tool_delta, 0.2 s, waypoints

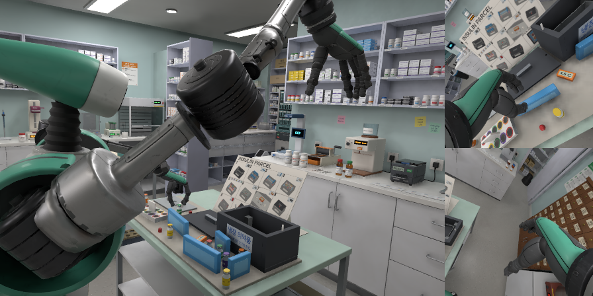R 237 -33 669, 0 100 0, 93 0 38, 96, tips 15 -12 123, 21 106 124, 4 106 125, -13 107 122, -28 104 102. L -157 396 1147, 3 100 1, -85 3 -52, 30, tips 15 -23 124, 24 -68 126, 6 -69 125, -10 -40 66, -22 -39 60. Base. Camera 523, 1 15 99, 100 -4 0

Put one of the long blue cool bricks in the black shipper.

R499501500500500500500 L498501511500500500496t500496500i500502500m500502500r500500500l501500500 B500500500
